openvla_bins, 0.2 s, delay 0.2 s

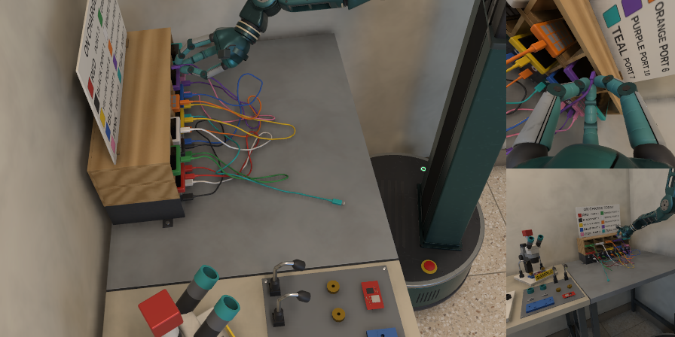R -161 -246 1318, -91 31 26, -28 -95 17, 1, tips 0 -9 153, 13 8 154, -2 1 149. Base. Camera 1058, -6 -62 -78

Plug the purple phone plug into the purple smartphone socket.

141 129 134 143 121 132 1 128 129 127 128 128 128 128 128 128 128 128 128
